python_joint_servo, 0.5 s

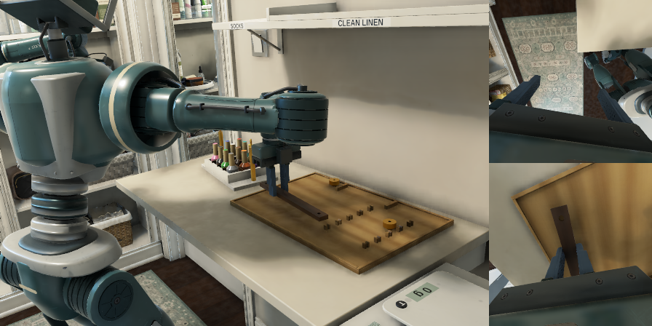R joints 73 88 -82 130 -96 84 -18, 313 -353 59, 0 -1 -100, 87 -49 0, 23. L joints 146 74 -121 134 -63 98 -162, 290 282 231, 0 0 -100, -64 -77 0, 110. Torso joints 405. Base. Camera -594 -876 483, 78 53 -32, 54 -84 -8
right.servo_j([1.280, 1.533, -1.440, 2.268, -1.683, 1.464, -0.319])
right.gripper.move(0.023)
left.servo_j([2.554, 1.288, -2.107, 2.332, -1.104, 1.704, -2.827])
left.gripper.move(0.110)
torso.move(0.405)
base.move(0.000, 0.000, 0.000)

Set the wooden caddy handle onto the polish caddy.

right.servo_j([1.474, 1.153, -1.419, 2.211, -1.563, 1.652, 0.004])
right.gripper.move(0.000)
left.servo_j([2.556, 1.287, -2.105, 2.330, -1.101, 1.707, -2.828])
torso.move(0.404)
